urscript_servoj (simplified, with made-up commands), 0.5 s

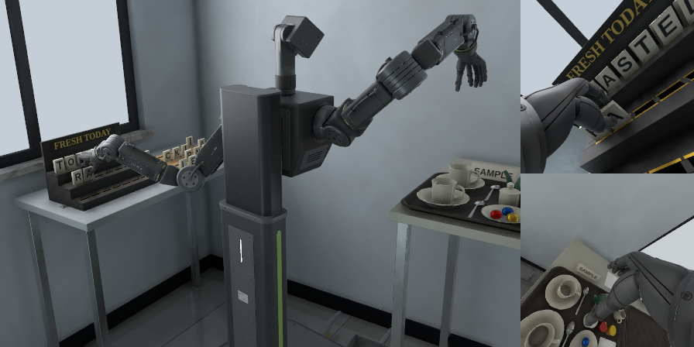R joints 33 131 -11 104 129 -69 3, 359 -439 420, 0 0 -100, 100 0 0, 81, tips 13 -10 103, 18 89 104, 3 90 105, -11 90 102, -24 88 86. L joints -36 12 134 86 45 -60 -25, -309 670 86, -9 43 -90, 18 -88 -44, 10, tips 12 -27 104, 20 -49 106, 5 -50 105, -8 -35 47, -18 -35 43. Torso joints 677. Base. Camera -1222 -1163 713, 67 67 -32, 70 -71 -3
right: servoj([0.5729, 2.2863, -0.1908, 1.8073, 2.2512, -1.2017, 0.0605])
right: rq_move(0)
right: set_thumb([0.013, -0.010, 0.103])
right: set_index([0.018, 0.089, 0.104])
right: set_middle([0.003, 0.090, 0.105])
right: set_ring([-0.011, 0.090, 0.102])
right: set_little([-0.024, 0.088, 0.086])
left: servoj([-0.6250, 0.2100, 2.3410, 1.4963, 0.7818, -1.0387, -0.4324])
left: rq_move(225)
left: set_thumb([0.012, -0.027, 0.104])
left: set_index([0.020, -0.049, 0.106])
left: set_middle([0.005, -0.050, 0.105])
left: set_ring([-0.008, -0.035, 0.047])
left: set_little([-0.018, -0.035, 0.043])
set_torso([0.677])
set_base([0.000, 0.000, 0.0000])

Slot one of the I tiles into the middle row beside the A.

right: servoj([0.5719, 2.2863, -0.1902, 1.8068, 2.2513, -1.2017, 0.0604])
left: servoj([-0.5945, 0.2277, 2.3180, 1.6252, 0.6975, -1.1150, -0.3263])
left: rq_move(187)
left: set_thumb([0.012, -0.022, 0.104])
left: set_index([0.020, -0.056, 0.106])
left: set_middle([0.005, -0.056, 0.105])
left: set_ring([-0.008, -0.034, 0.052])
left: set_little([-0.018, -0.033, 0.047])
set_base([0.000, 0.000, -0.0003])
